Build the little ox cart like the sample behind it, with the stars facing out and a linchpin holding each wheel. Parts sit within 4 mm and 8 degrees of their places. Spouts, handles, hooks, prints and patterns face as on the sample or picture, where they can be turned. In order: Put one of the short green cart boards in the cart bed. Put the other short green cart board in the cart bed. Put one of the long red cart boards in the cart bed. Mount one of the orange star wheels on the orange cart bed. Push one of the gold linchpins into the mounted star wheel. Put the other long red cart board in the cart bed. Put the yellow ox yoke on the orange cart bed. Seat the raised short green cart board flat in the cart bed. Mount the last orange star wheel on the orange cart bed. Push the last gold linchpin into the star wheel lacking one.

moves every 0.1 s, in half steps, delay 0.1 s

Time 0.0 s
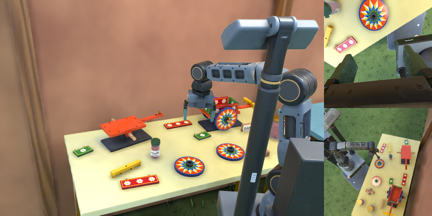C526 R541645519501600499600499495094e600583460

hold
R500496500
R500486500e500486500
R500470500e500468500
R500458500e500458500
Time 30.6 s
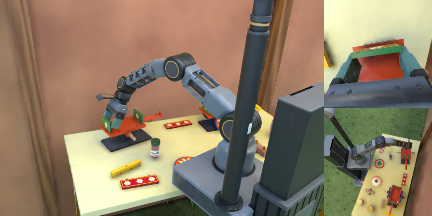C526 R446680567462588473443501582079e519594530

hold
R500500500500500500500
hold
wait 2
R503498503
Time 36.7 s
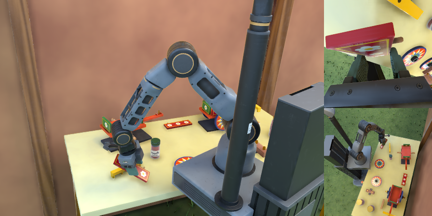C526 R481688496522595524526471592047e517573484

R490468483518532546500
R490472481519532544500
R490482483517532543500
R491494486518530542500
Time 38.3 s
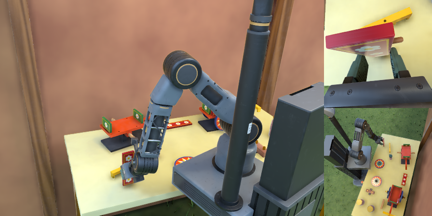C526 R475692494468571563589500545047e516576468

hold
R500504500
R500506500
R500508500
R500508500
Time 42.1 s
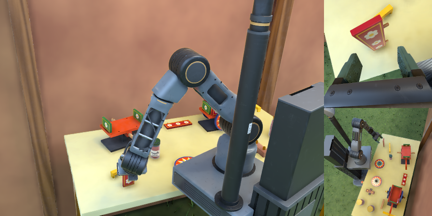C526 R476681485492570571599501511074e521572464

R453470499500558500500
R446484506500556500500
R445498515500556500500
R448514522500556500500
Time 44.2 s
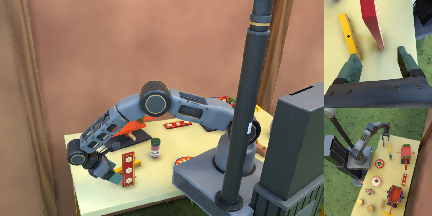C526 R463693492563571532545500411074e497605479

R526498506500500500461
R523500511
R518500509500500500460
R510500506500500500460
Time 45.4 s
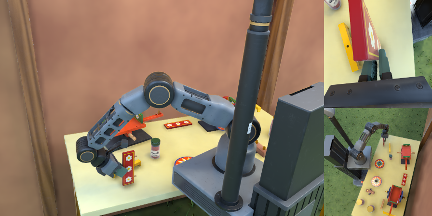C526 R469691494561573531546499411009e500598480

R496452548480498535500
R495450567475496542500
R495452582472496545500
R494456590471496546500
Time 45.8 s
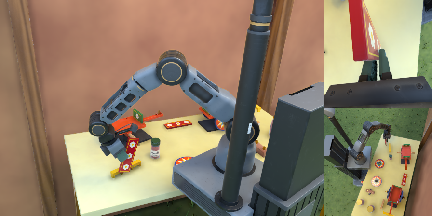C526 R468681506538591519548498412009e510581488

R495460595472496549500
R494462597472496549500
R494466597471496546500
R493468598471496546500
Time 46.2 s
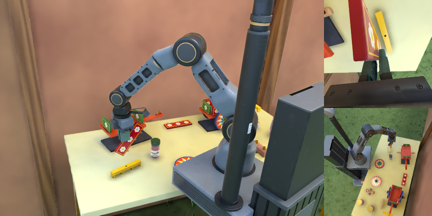C526 R467673527502600497551497414009e524569501

R494472601473496547500
R494474601474496548500
R496484597472496549500
R496492591472494549500
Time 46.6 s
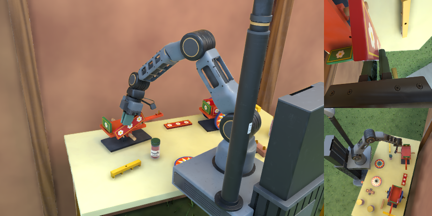C526 R466667548467592477554498416009e532569514

R496504574477496542500
R496514554480498533500
R496516531487498523500
R497514514493498512500
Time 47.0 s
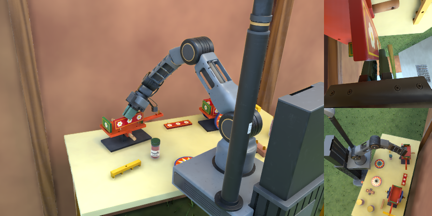C526 R465669563444573461556499417009e534578529

R499508502
hold
hold
hold
R497500501
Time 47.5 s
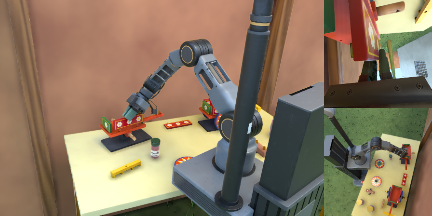C526 R465670564442571460557500418009e534580532

R497500503
R497502503499500502500
R496502505
R498504506
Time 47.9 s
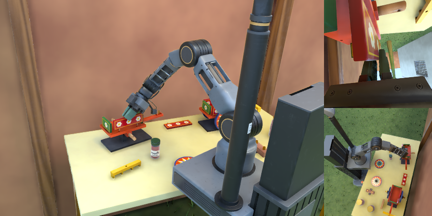C526 R465670564442570460557500418009e533581532

R499506502
R500508500
R500508500
R500508500
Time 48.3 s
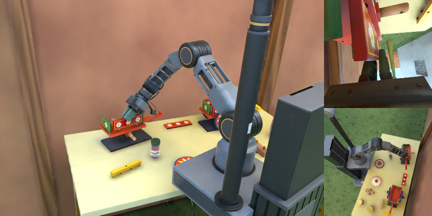C526 R464671565441570460557500418009e533582533

R500508500
R500510500
R500512500
R500514500
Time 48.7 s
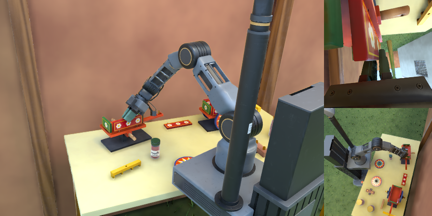C526 R464673565441570460557500418009e532583534

R500516500
R500516500
R500500500
hold
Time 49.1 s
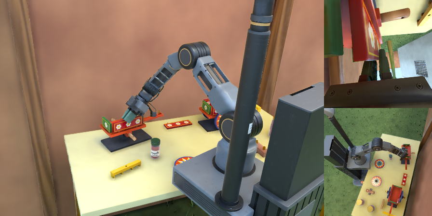C526 R464674565441570460557500418009e532584534

hold
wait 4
R500502500
R500506500
R498510499
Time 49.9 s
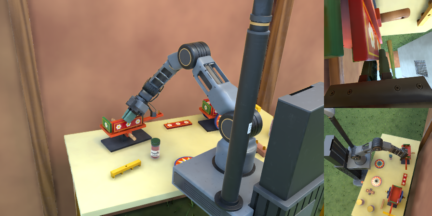C526 R464674565441570460557500417009e532584534

R498514499
R498518499
R498520499
R498522499498498499500
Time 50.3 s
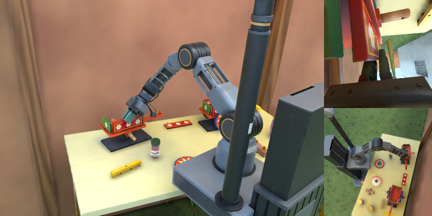C526 R464674565441570460556500417009e532584534

R496522499
R496526499
R496528499
hold
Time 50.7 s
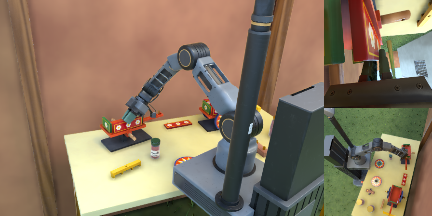C526 R464675565441570459557499418009e532585534

R497502503500500500500
R497504501
hold
hold
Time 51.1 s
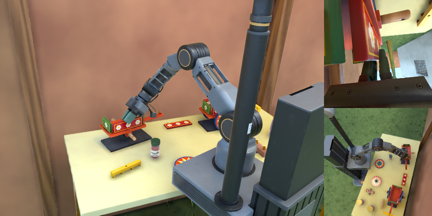C526 R464675565442570459557498418009e532585534

hold
hold
R500500500500500500500
hold
hold
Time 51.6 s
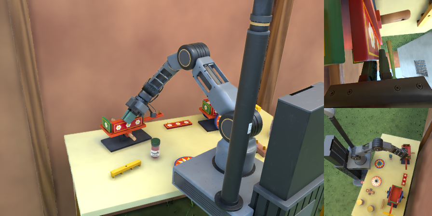C526 R464675565442570459557499418009e532585534

hold
R500500500500500500510
hold
hold
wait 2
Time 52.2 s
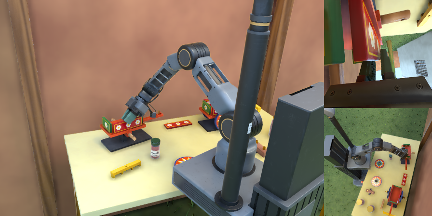C526 R464675565442570459557499418018e532584534

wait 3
R500498500
R500494500
R500484500
R500478500
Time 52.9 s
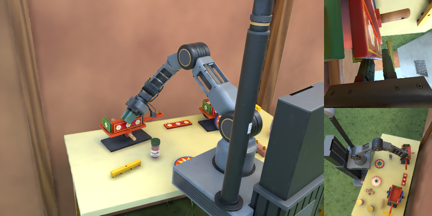C526 R464674565442570459557499418019e532584534

R500476500
R500480500501500498500
R500486500499500497500
R500492500
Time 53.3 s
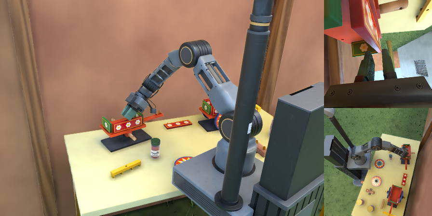C526 R464669565442571459557499418019e533582533

hold
hold
R500500500501500498481
hold
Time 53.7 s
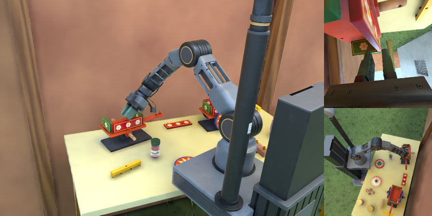C526 R464668565443571459557498418019e533581532

R500500500500500500500
hold
hold
hold
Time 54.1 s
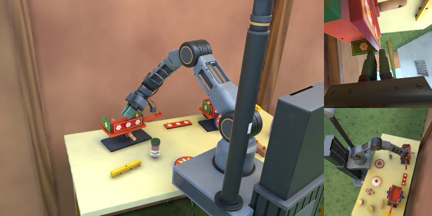C526 R464668565443571459557498418004e533581532

hold
hold
R500502500
R500506500
R500510500
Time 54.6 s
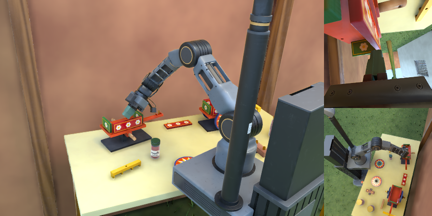C526 R464669565443571459557498418000e533581532

R498512499
R498510499
R498512499
R498516499
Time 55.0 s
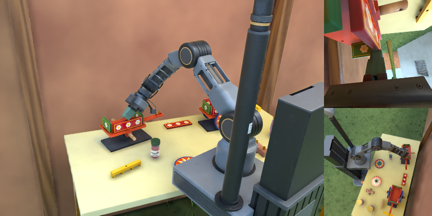C526 R464670565443571459557498418000e533582533

R498520499
R499524497
R499530497
R497534497
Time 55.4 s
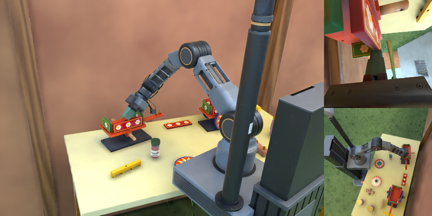C526 R464670565442570459557499418000e532583533

R497538497
R497542497
R496548494
R497504503500500500500
